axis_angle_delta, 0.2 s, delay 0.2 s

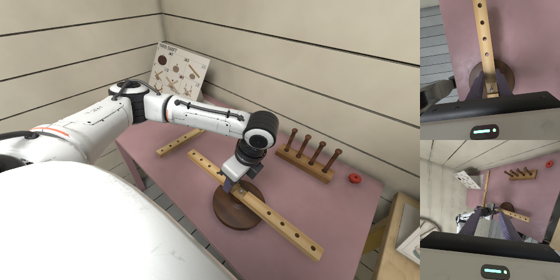R 460 -72 1274, 17 74 -65, -3 -66 -75, 54. L 411 210 894, 2 20 -98, 100 -6 1, 32. Base. Head 41 43. Camera 132 55 1377, 55 48 -69, 66 -75 0

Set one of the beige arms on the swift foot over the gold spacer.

right position: 0.0 0.0 0.0
left position: -0.1 -0.1 0.0; rotation: -0.90 0.20 -0.38 0.1; gripper: 4.8
base: 0.0 0.0 0.0
